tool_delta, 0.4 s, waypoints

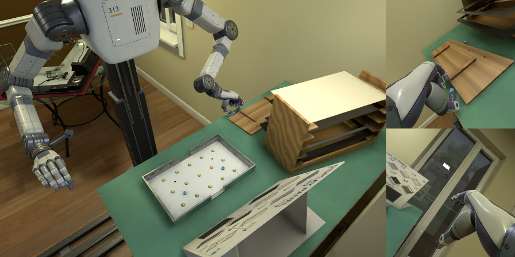R -399 591 418, 56 57 -60, 39 -82 -42, 96, tips 15 -12 123, 21 106 124, 4 106 125, -13 107 122, -28 104 102. L 166 747 924, 23 96 -13, -92 17 -36, 16, tips 17 -25 106, 17 -69 107, 7 -43 74, -10 -40 66, -21 -39 60. Base. Camera 763, -3 68 74, 100 5 0

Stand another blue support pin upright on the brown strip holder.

R500500500t500500500r500500500l500500500 L500502500490501463501t500500500i500499500m500499499r500500500l500500500 B500500500
